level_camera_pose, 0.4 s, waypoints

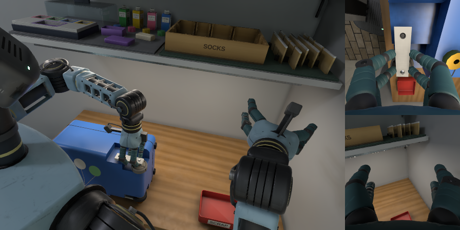R 251 262 389, 49 10 87, 86 11 -50, 112, tips 19 -66 131, 19 66 131, -19 66 131, -19 -66 131. L -94 546 530, 0 100 0, 21 0 98, 21, tips 19 19 131, 19 -19 131, -19 -19 130, -19 19 131. Base. Camera 774, 4 56 83, 100 -8 0
R563565347549510587586511450112t500500500i500500500m500500500r500500500 L477637383500600500521500598021t500500500i500500500m500500500r500500500 B500500500

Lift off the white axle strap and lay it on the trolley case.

L476630383500600500521500598007t500497499i500507497m500506498r500494498
